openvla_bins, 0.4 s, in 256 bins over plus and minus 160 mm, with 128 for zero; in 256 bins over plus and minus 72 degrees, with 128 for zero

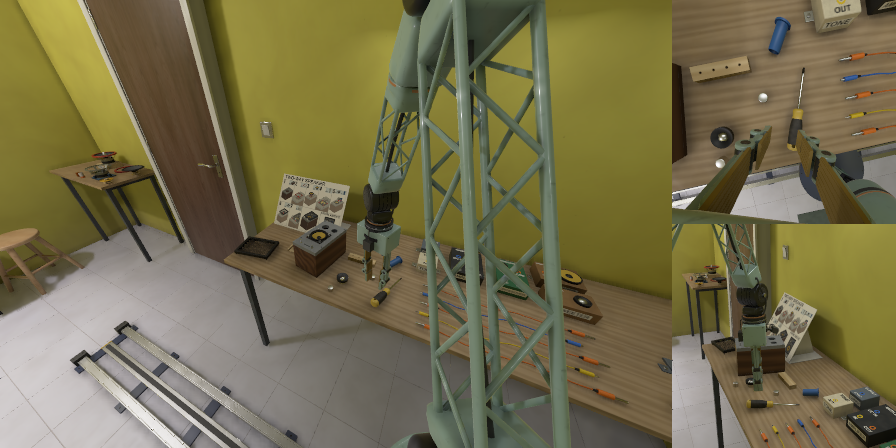R 148 205 843, 5 85 53, 70 35 -62, 50. Base. Head -24 32. Camera 722, 0 -84 -54

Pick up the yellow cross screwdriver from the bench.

141 153 121 129 126 132 72 128 128 128 128 128
